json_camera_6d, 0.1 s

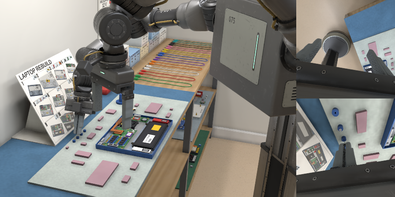R -273 126 1604, -14 99 4, 96 14 -24, 4. L -85 37 964, -4 93 37, -62 -31 72, 110. Base. Camera 766, 4 -93 -37
{"right": {"position": [-0.273, 0.126, 1.604], "rotation": [0.246, -0.007, 0.969, 0.960, 0.142, -0.243], "gripper": 0.004}, "left": {"position": [-0.085, 0.037, 0.964], "rotation": [-0.785, 0.199, -0.587, -0.618, -0.312, 0.722], "gripper": 0.110}, "base": [0.000, 0.000, 0.000]}

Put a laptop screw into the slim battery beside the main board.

{"right": {"position": [-0.247, 0.106, 1.589], "rotation": [0.077, -0.025, 0.997, 0.994, 0.077, -0.075], "gripper": 0.000}, "left": {"position": [-0.085, 0.037, 0.963], "rotation": [-0.785, 0.198, -0.587, -0.618, -0.312, 0.722], "gripper": 0.110}, "base": [0.000, 0.000, 0.000]}
